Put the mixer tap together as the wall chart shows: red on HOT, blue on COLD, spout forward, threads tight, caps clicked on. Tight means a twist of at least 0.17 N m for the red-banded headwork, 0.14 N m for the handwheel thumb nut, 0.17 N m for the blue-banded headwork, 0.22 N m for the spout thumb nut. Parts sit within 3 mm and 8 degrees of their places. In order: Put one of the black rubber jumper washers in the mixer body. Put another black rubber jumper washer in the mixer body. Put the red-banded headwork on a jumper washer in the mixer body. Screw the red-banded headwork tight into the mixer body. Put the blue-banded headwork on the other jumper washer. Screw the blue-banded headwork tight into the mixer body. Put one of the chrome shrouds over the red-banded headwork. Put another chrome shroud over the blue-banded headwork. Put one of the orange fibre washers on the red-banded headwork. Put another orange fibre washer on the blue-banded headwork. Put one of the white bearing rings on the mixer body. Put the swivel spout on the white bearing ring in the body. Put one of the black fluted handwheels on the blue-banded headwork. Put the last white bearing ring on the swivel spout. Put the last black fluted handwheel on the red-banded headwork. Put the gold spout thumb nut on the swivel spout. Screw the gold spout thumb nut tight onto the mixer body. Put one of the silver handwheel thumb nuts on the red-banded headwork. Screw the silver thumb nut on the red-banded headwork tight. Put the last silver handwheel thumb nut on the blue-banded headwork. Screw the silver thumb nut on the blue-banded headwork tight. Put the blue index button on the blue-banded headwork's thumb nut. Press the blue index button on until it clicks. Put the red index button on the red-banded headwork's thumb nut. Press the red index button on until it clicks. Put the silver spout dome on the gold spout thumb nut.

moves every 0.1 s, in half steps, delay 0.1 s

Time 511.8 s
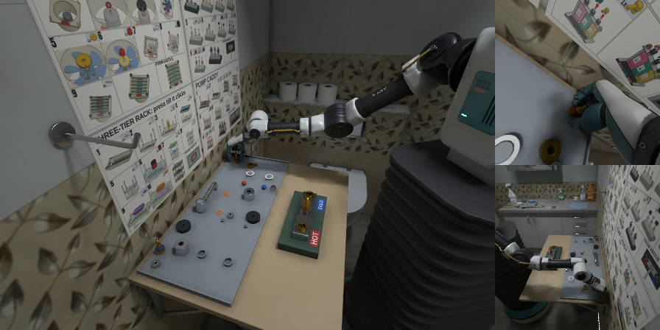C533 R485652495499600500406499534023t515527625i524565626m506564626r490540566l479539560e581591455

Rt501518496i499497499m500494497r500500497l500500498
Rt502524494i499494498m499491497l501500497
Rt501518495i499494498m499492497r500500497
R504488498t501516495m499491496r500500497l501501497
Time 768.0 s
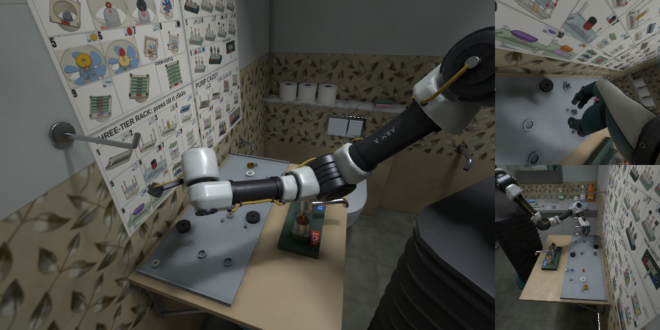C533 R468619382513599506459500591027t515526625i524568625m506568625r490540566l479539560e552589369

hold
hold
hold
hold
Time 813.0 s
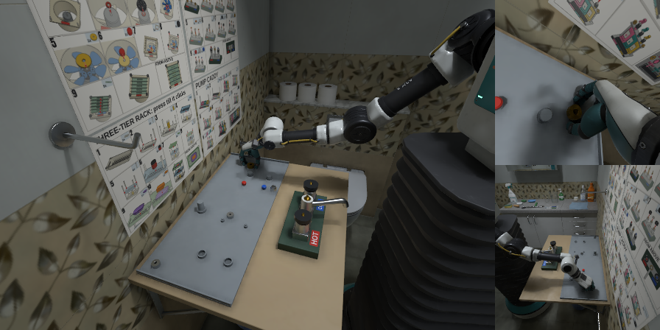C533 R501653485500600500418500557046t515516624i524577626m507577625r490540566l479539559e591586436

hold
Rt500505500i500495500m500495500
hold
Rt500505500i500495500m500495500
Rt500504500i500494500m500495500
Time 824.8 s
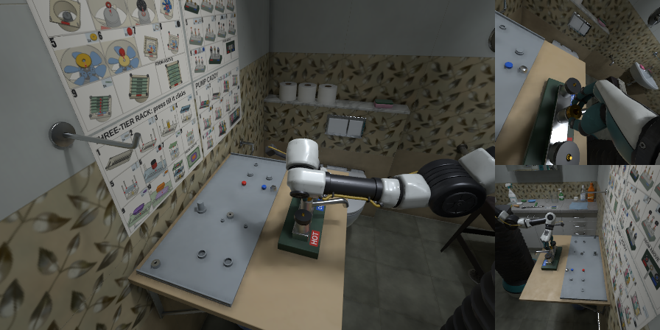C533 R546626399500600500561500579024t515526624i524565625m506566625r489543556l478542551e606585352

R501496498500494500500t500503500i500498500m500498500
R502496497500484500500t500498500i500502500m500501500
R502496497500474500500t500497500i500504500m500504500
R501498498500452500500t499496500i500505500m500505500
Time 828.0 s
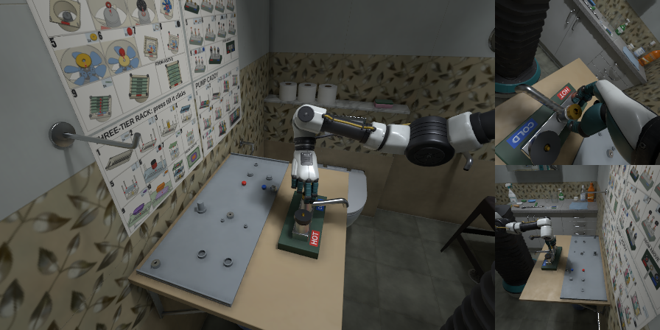C533 R545627399500600500493500400036t515521625i523572626m506572625r490540566l479539560e612575384

hold
Rt500506500i500494500m500495500
R502496497500504500500
R502496497500514500500i500493500m500495500
R502496497500528500500t500502499i500498499m500500499
R502496497500550500500t501508498i500496499m500498499r500500498l500500499
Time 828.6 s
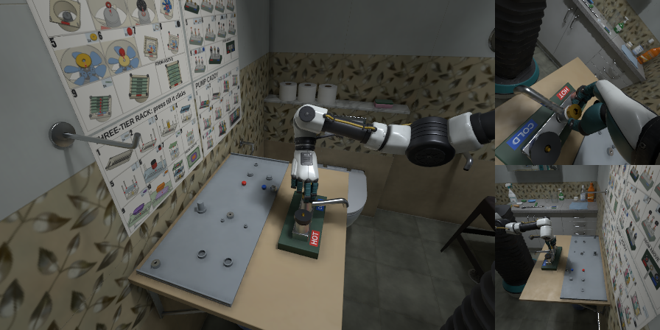C533 R546627399500600500488500401028t515525625i523567626m506567625r490540566l479539560e613575385

R504496498500570500500t502514496i499494498m500495498r500500497l500500497
R504496498500586500500t503519495i499492498m500493498l501500497
R502496497500596500500t504521494i499490497m500492497r500500497
R504496495500602503500t505520494r500500497l501501497
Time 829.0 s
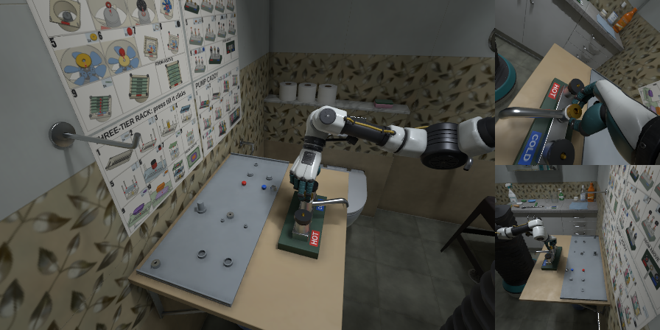C533 R546627399501600500444500417025t513526624i524566625m506566624r490540564l479539557e629582390

R502496494500600503500t505521494i498489497m499491497
R502496494499598502500t506521494r500500497
R502496494500602500500r500501497l500500498
R499496494500604500500
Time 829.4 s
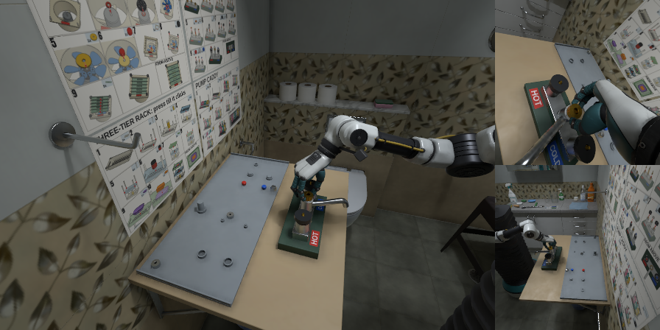C533 R546627399500600500403500475024t513527624i523566625m506565624r490540561l479540555e645590388

R499496494502604501500i499488497r500501497l500500498
R499496494503606500500
R499496494501610498500
R498496496501614498500r500501499l500501499
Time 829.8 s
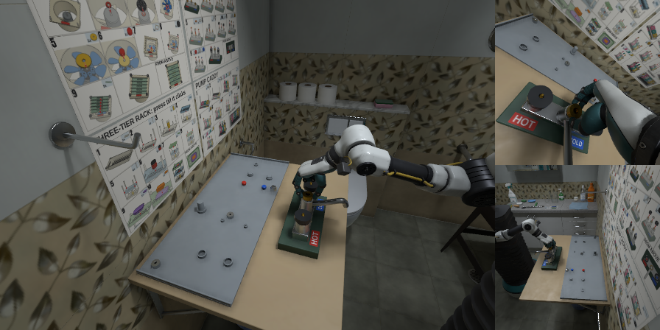C533 R546627399500600499413500549024t514527624i524566626m506565625r490541557l479540552e643599369

R498496496501612498500
R498496496501614498500t505519494m500492497
R498496496501612498500i498489497r500501499l500501499
R498496496501612498500
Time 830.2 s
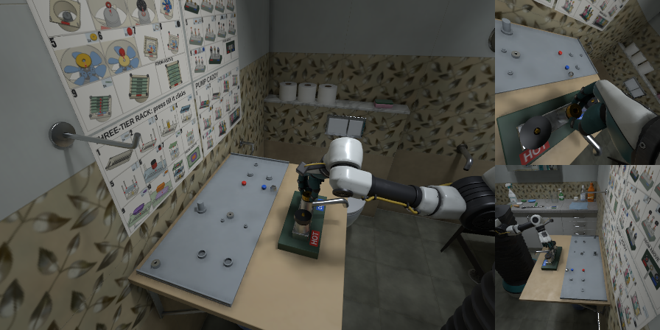C533 R546627399500600499478501598023t514527624i524566626m506565625r490542557l478541551e627598353

R498496496501612498500
R498496496501598498500
R498494499501556498500
hold
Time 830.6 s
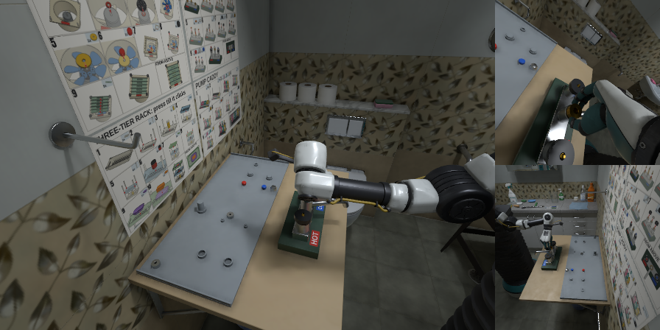C533 R546627398499600500554500584024t514527624i523566626m506565624r490542556l478542551e609587352

R501494498500504500500
hold
hold
R498496499500498500500t503513497i499492498m500495498
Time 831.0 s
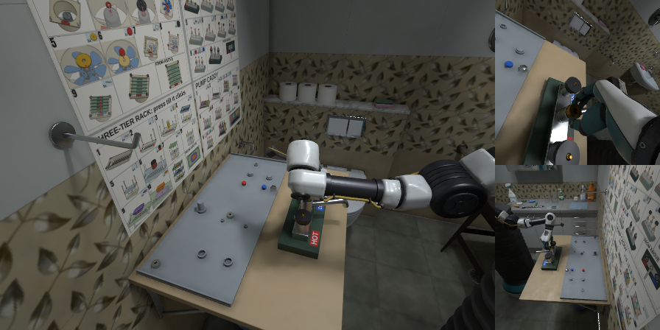C533 R546627398500600500561500579024t515527624i523566626m506565624r490542556l478542551e607585352

R498496499500494500500t501503500i500498500m500499500
R498494499500484500500t500498500i500502500m500501500
R498496499500472500500t500497500i500504500m500504500
R500496497500452500500t500496500i500505500m500505500
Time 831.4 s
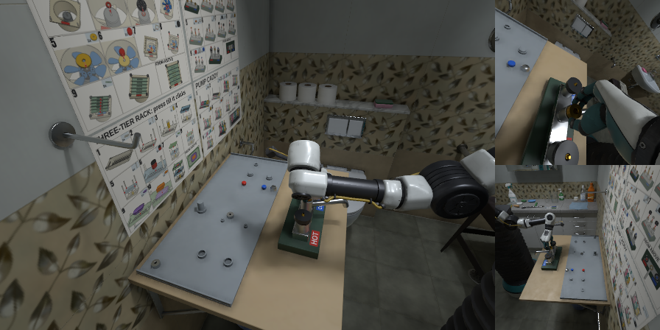C533 R546627399500600500557500582026t515526624i523567626m506566625r490542556l478542551e607586352

R502496497500430500500
R502496497500408500500t500498500i500502500
R504496498500396500500i500501500r500500501
R503496500502390501500m500501500r500498503l500499501
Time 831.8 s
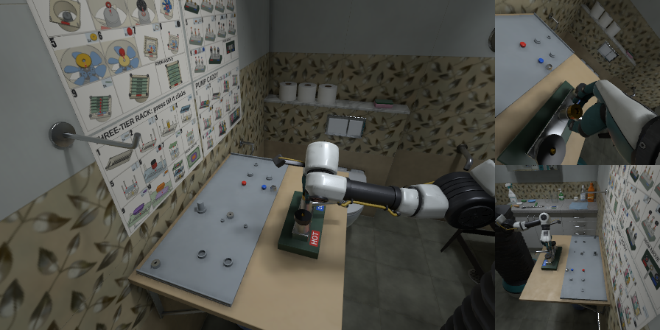C533 R545627398500600499511501599034t514522624i523572626m506571625r490542556l478542551e619594351

R503498500502388501500r500498506l501498505
R501498498500388500500m501501500r500499504l500498504
R501496498499390502500r500500503l501499506
R501496498499390502500r500500502
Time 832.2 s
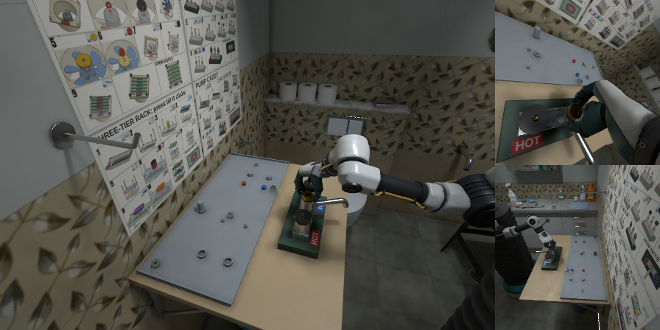C533 R546627399501600500435500576035t514522624i523572626m506571625r490540561l478540554e636600360

R501496498499392502500t501500500i500500499l501500504
R500496497497396500500r500500502l500500502
R500498497497398500500r500500502
R500496497497398500500
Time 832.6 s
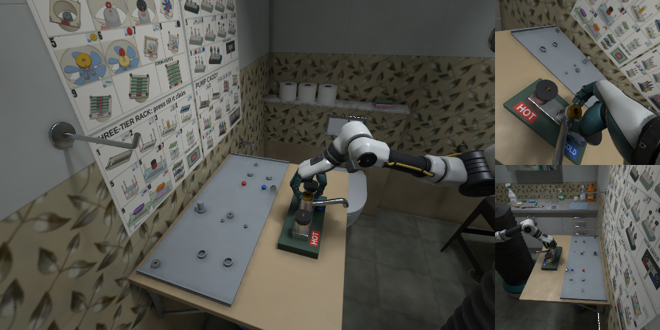C533 R546627399500600501400500507035t515522624i523572625m507572625r490540563l479540559e646594380

R501496498497400500500r500500502
R500496500498402499500
R500496500498402499500
R500494500498398499500
